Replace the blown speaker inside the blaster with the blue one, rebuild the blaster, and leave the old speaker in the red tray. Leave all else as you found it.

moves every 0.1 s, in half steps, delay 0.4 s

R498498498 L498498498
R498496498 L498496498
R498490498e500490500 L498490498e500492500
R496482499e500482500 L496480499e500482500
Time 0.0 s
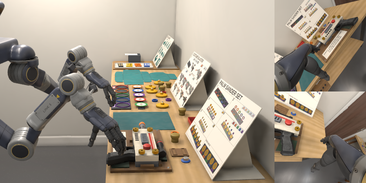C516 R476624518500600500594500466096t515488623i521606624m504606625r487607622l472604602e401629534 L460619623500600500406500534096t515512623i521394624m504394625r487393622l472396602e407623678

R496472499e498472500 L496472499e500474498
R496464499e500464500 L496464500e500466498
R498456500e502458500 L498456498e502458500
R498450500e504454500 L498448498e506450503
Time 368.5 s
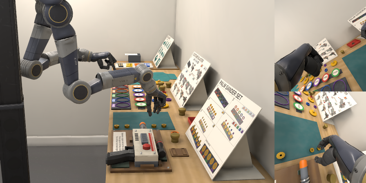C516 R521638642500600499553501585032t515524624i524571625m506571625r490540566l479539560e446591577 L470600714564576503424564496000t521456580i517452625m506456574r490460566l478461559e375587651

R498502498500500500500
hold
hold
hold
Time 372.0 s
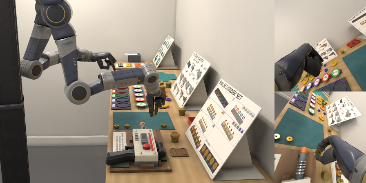C516 R518630618501600500526499597018t515530624i524563625m506561625r491541557l479540552e442592573 L470600714564576503424564496000t521456580i517452625m506456574r490460566l478461559e375587651

R480500382498474502500t501514496l500501499
R480500382498474502500i499493498
R480500382498474500500t501513497r500501499
R480500382500476500500
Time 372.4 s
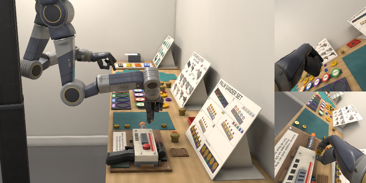C516 R514630593501600501506499600017t515530624i524563625m507561625r490542557l478541552e441592571 L470600714564576503424564496000t521456580i517452625m506456574r490460566l478461559e375587651

R480500382500478502500
R480498386498480502500t501510497i499494498m499495498e528486456
R482498398498484500500t501508498i499495499m499496499e514486442
R484500414498488500500t501506498i499496499m499497499e504484434
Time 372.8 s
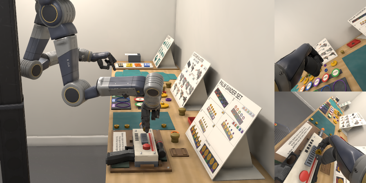C516 R510630570501600501490499600017t515530624i524563625m507561625r490543556l478542551e446591566 L470600714564576503424564496000t521456580i517452625m506456574r490460566l478461559e375587651

R486504442t501505498i499497499m500498499r500499501l500500501e500488452
R490506466500496500500t501504499r500499502
R496504488t501506499i499496499l501499502
R498500498t501511497i499494498m500496498
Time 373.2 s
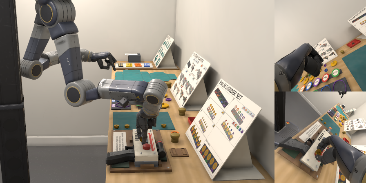C516 R506630547500600500478500597017t515530624i524563625m506561625r490543556l478542551e449588554 L470600714564576503424564497000t521456580i517452625m506456574r490460566l478461559e375587651

Rt501515496i499493498m500494498l501500500
Rr500501499l500501499
Ri499492498r499501498
hold
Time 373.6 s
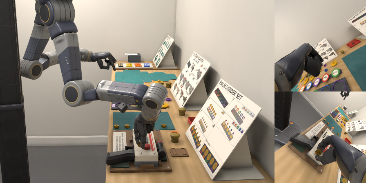C516 R506631544500600501476500597018t515529624i524563625m506561625r490542558l479541553e449587551 L470600714564576503424564496000t521456580i517452625m506456574r490460566l478461559e375587651

Rl500500499
Rt502512497i499493498r500500499
Rt501511497i499494498m500495498
Rt501509497m500496498
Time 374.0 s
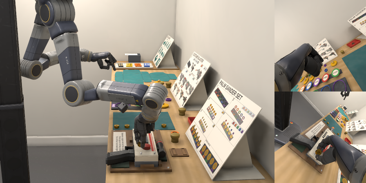C516 R506631544500600500476500597016t515530624i524563625m506561625r490543557l478542552e449587551 L470600714564576503424564497000t521456580i517452625m506456574r490460566l478461559e375587651

Rt501508498i499495498m500497499
hold
R498500500t501512497i499494498m499496498
R498508502t502516496i498492498m499494498
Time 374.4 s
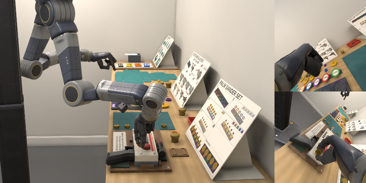C516 R506631544500600500476500597017t515530624i524562625m506560625r490543556l478542551e449587551 L470600714564576503424564496000t521456580i517452625m506456574r490460566l478461559e375587651

R500518502t502517495m500493497
R500522502i498491497
R500520502t502514496i499491497
R498514502498500500500t501511497i499492498m499495498
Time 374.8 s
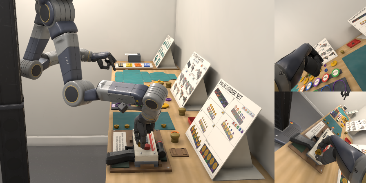C516 R506632544500600500476500597017t515530624i524563625m506560625r490543556l478542551e449587551 L470600714564576503424564496000t521456580i517452625m506456574r490460566l478461559e375587651

R498510500t501510497i499493498
R498506500500500500500t501509497i499494498m499496498
R498504500t501508498m500497499
hold
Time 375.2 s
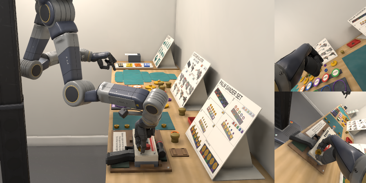C516 R506637544500600500476500597016t516530624i524563625m507560625r490543556l478542551e449587552 L470600714564576503424564496000t521456580i517452625m506456574r490460566l478461559e375587651

Rt501513497i499492498m500496499
Rt501517495i499491497m500494497
hold
Rt501515496m500495498
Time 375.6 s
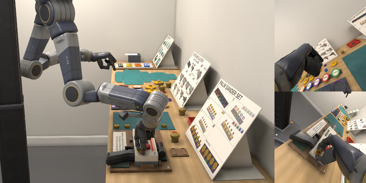C516 R506638544500600500476500597016t516530624i524562625m506560625r490543556l478542551e449587552 L470600714564576503424564496000t521456580i517452625m506456574r490460566l478461559e375587651

R498500502t501513497i498492498m500496499
R498500502500508500500t501511497i498493498m500497499
R498500502500550500500t500509498i499494499m500498500
R498500500500594500500t500508498i499495499
R496500502500614500500
R496500502500620500500t502506498i499496498m500498499r500500501l501500501
R496500502500620500500t503505499i499498499m500499499r500499502l501499502
R496500502500620498500t503504499r500499503
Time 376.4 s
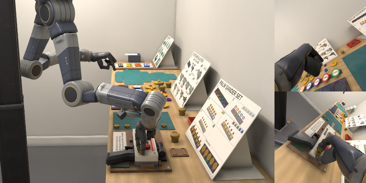C516 R506638544500600500512500599017t514530624i524562625m506560626r490543556l478542551e444590557 L470600714564576503424564497000t521456580i517452625m506456574r490460566l478461559e375587651

R494500502498618498500t503507499r500499503l500499503
R494500502498614500500t504511498i500495499m500496499
R496500504500600498500t504517496i499492498m500493498r500500499l501500500e442486558
R498500504500588498500t504517495i499491497m500492497r500501498l500501498
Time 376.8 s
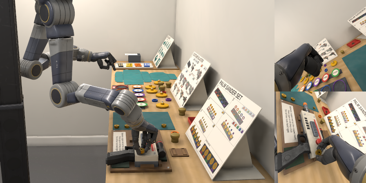C516 R506638544499600500579500561017t514529624i523562625m506560625r490542557l479541552e427593574 L470600714564576503424564496000t521456580i517452625m506456574r490460566l478461559e375587651

R498500504500582500500t504513497i499493498m500494498r500501497
R500500506500578500500t503509497i499494498m500496498l500501498
R500502506500578500500t503506499i499495499m500497499
R500500506500580500500t503505499i499496499m500498499
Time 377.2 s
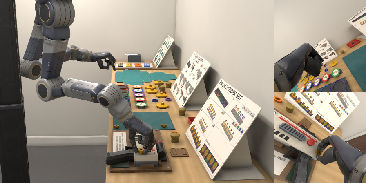C516 R505638544500600500599500486016t514531624i524563625m506561626r490542559l479540554e414591587 L470600714564576503424564496000t521456580i517452625m506456574r490460566l478461559e375587651

R502500506500584500500t503504499i499497499r500500501l501499501
R502502506500586500500t503503499i499497499m500498499r500499502l501499502
R502502506500590500500t502502500i500498500m500498500
R502502504500598500500t500501500i500499500m500499500r500500499l500501499
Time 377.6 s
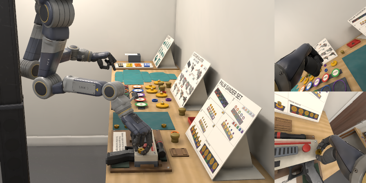C516 R505638544499600501569501427017t514530624i524563625m506562626r490543557l478542551e413591587 L470599714564576503424564497000t521456580i517452625m506456574r490460566l478461559e375587651

R500500502498590502500t500499500i500501500m500501500l500500499
R498500500498518502500t500498500i500502500m500501499l500500499
R500500502502438502500t500497500i500504500m500502499l500500499
R496498502502406500500t500495500i500506500m500506500r500500501l500501500
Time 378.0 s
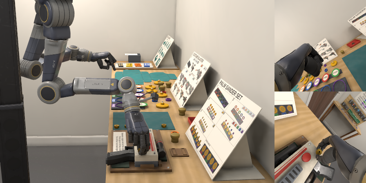C516 R506638544501600501507501400019t514530625i524563626m506563626r490542558l479541553e425593572 L470600714564576503424565496000t521456580i517452625m506456574r490460566l478461559e375587651

R494494502500406498500m500506500r500500503l500499503
R496496500498412498500t501497500m500505499r500499504
R500500498498416498500m500501499l501497504
R500500496498418500500r500498504l501498503
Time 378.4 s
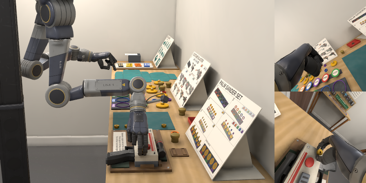C516 R506639545499600502529502404026t514526625i524567626m506567626r490542557l478541551e420593578 L470600714564576503424564497000t521456580i517452625m506456574r490460566l478461559e375587651

R500498496498420498500r500498504l501499503
R498498496500422498500
R498498498500420498500r500500502
R498498500500416498500r500500502l500500501
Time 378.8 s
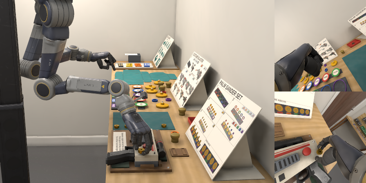C516 R506638545499600501576501435032t515524625i524570626m506571625r490541561l479539555e412590588 L470600714564576503424564496000t521456580i517452625m506456574r490460566l478461559e375587652

R500498500500408500500r500501501l500500501
R500500500500396500500r500501501l500500501
R500500500500388500500l500501501
R500498500502382500500t500504500i500496500m500497500
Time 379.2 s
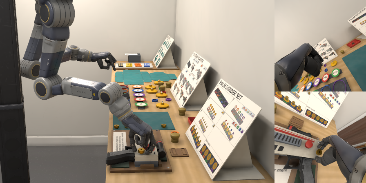C516 R506638544500600500599501490032t515524625i524570626m506570625r490540565l479539558e416592584 L470600714564576503424564496000t521456580i517452625m506456574r490460566l478461559e375587652

R498498500502380502500t500506500i500494500m500496500e580490408
R496498500500380502500m500495500
R494500498500380502500t500501500i500495500m500495501
R496498500500392502500m500495501
